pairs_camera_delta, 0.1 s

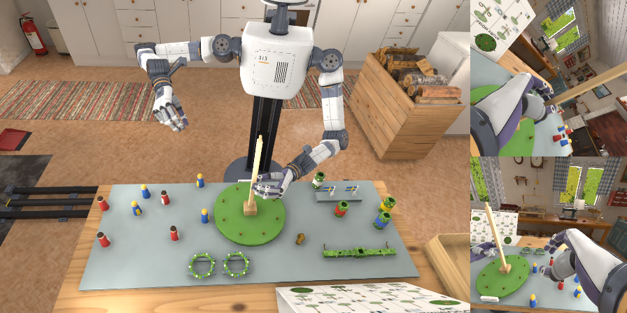R -174 -107 890, 51 81 28, -18 42 -89, 36, tips 15 21 125, 23 72 126, 6 73 126, -10 40 66, -21 39 60. L 69 91 884, -99 -3 -13, -6 -76 64, 9, tips 15 -33 124, 24 -57 126, 6 -58 125, -10 -43 56, -22 -42 51. Base. Camera 891, 4 -69 -72

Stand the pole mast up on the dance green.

R: position x=+0 y=+0 z=+0 grip=-1 thumb thumb_x=+0 thumb_y=+0 thumb_z=+0 index index_x=+0 index_y=+0 index_z=+0 middle middle_x=+1 middle_y=+0 middle_z=+0 ring ring_x=+0 ring_y=+0 ring_z=-1 little little_x=+0 little_y=+0 little_z=+0 | L: position x=+0 y=+3 z=+3 rotation rx=-0.1 ry=+0.1 rz=-0.1 grip=-9 thumb thumb_x=+4 thumb_y=-14 thumb_z=-4 index index_x=-2 index_y=+7 index_z=-2 middle middle_x=+0 middle_y=+6 middle_z=-2 ring ring_x=+0 ring_y=+0 ring_z=+0 little little_x=+0 little_y=+0 little_z=+0
